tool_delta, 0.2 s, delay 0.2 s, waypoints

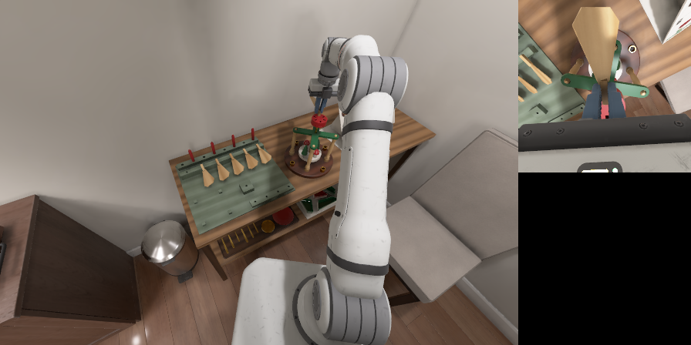R 242 510 715, 0 100 0, 100 0 1, 9. Camera 776, 0 79 61, 100 0 0

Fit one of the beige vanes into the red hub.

R499500500500500498507
